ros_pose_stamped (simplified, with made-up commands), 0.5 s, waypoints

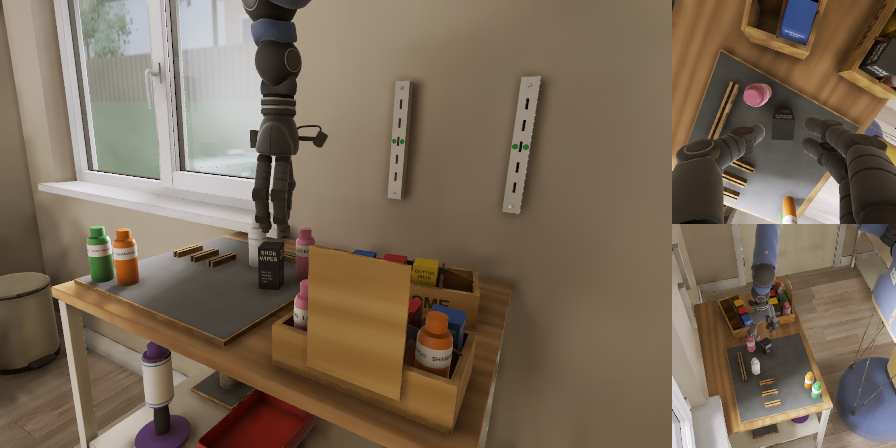R 703 -106 147, 0 0 -100, -91 -42 0, 50, tips 0 -37 177, 15 35 178, -15 35 178. Base. Camera 178 -525 300, 84 48 -24, 50 -87 4
pose: {position: {x: 0.7032, y: -0.1065, z: 0.1475}, orientation: {x: 0.843, y: -0.538, z: 0.002, w: 0.001}}
gripper: {position: 0.0498}
thumb: {thumb_x: 0.0000, thumb_y: -0.0371, thumb_z: 0.1768}
index: {index_x: 0.0152, index_y: 0.0351, index_z: 0.1783}
middle: {middle_x: -0.0152, middle_y: 0.0352, middle_z: 0.1782}
base: {forward: 0.0000, left: 0.0000, turn_left: 0.000}

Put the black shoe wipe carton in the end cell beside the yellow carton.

pose: {position: {x: 0.6974, y: -0.0933, z: 0.1417}, orientation: {x: 0.843, y: -0.538, z: -0.001, w: 0.000}}
gripper: {position: 0.0499}
thumb: {thumb_x: 0.0000, thumb_y: -0.0374, thumb_z: 0.1767}
index: {index_x: 0.0152, index_y: 0.0353, index_z: 0.1782}
middle: {middle_x: -0.0152, middle_y: 0.0353, middle_z: 0.1781}
base: {forward: 0.0004, left: 0.0000, turn_left: 0.001}
